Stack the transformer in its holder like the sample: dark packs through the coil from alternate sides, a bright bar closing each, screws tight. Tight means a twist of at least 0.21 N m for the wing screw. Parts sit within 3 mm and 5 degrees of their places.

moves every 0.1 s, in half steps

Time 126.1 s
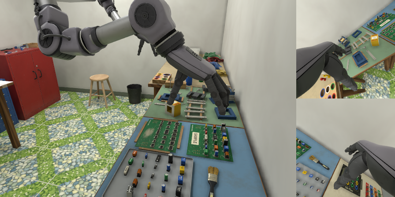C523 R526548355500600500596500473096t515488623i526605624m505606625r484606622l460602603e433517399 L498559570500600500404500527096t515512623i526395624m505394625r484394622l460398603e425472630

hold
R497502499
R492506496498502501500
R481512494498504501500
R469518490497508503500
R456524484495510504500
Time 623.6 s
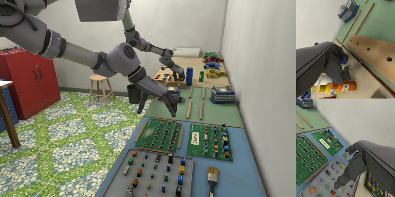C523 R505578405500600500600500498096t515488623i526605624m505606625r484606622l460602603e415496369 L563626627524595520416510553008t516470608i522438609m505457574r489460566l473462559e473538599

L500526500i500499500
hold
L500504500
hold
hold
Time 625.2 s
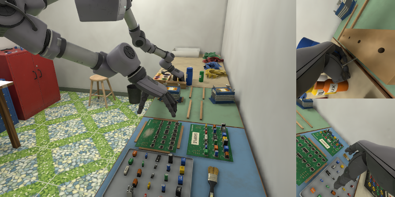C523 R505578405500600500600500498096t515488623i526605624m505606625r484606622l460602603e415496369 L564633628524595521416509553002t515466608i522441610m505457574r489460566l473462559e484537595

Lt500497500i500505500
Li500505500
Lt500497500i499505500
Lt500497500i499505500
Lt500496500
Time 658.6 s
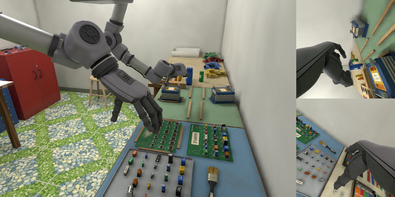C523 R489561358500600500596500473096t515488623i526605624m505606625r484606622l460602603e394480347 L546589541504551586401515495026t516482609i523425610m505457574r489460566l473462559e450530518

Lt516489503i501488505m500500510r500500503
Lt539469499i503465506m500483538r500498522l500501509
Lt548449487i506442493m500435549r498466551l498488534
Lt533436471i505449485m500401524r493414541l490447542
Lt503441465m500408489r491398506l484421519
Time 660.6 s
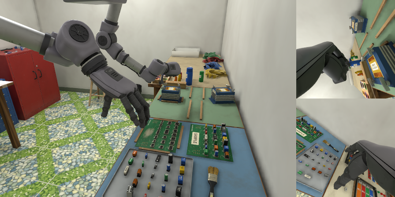C523 R482561365500600500596500473096t515488623i526605624m505606625r484606622l460602603e386479354 L538588547504551586401515495000t521456581i520453625m505456575r489460566l473463560e443530524

Lt500500499 B451520499
Li500501500 B454519499
B463516499
Li500501500 B475510500
Li500499500 B490504500
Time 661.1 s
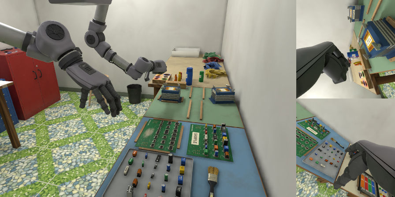C523 R461562380500600500596500472096t515488623i526605624m505606625r484606622l460602603e366480369 L518588563504551586401515496000t521456580i520454624m505456575r489460566l473463560e424530539

hold
R505498496
hold
Li500498501
hold
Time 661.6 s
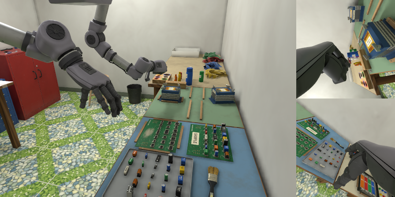C523 R462561379500600500596500472096t515488623i526605624m505606625r484606622l460602603e367479368 L519588562504551586401515496000t521456580i520454624m505456575r489460566l473463560e424530539

hold
L507498502495500498500
L515496501488498496500
L527498503481498494500
L533504503473498491500
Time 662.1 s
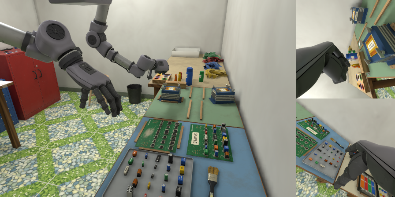C523 R462561380500600500596500472096t515488623i526605624m505606625r484606622l460602603e367479368 L524589562505560580402518493000t521456580i520453625m505456575r489460566l473463560e425530540

L541508506464496490500
L545512507457494486500
L551514507453494481500
L552518509450494480500
L553520511449494476500
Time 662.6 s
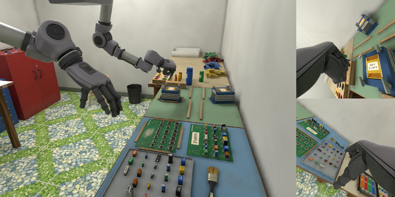C523 R462561380500600500596500472096t515488623i526605624m505606625r484606622l460602603e367479368 L536593562512585551405525480000t521456580i520453625m505456575r489460566l473463560e432531549

L550522509451496475500
L548524508455496476500
L543524508462496478500
L536526506470496481500
L529524504476496486500
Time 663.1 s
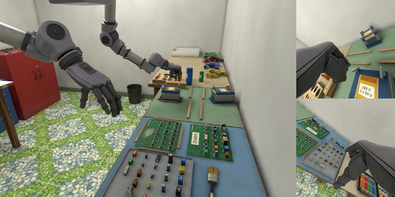C523 R462561380500600500596500472096t515488623i526605624m505606625r484606622l460602603e367479368 L550601563530594514413533463000t521456580i520453625m505456575r489460566l473463560e441530559

L520520503484498491500
L511518502492500495500
L504512501
hold
hold
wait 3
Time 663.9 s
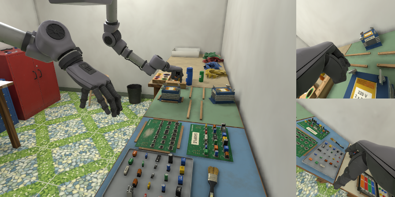C523 R462561380500600500596500472096t515488623i526605624m505606625r484606622l460602603e367479368 L552604563534594509415534461000t521456580i520453625m505456575r489460566l473463560e444531561

L499500498
hold
hold
hold
L504512499
L508524497
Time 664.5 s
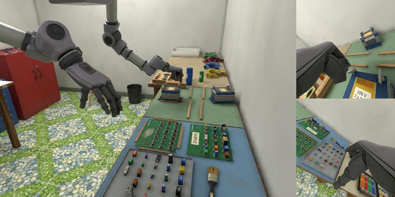C523 R462561380500600500596500472096t515488623i526605624m505606625r484606622l460602603e367479368 L552605563533594509415534461000t521456580i520453625m505456575r489460566l473463560e445531560

L508526497
L504524499498498501500
L500514500
hold
hold
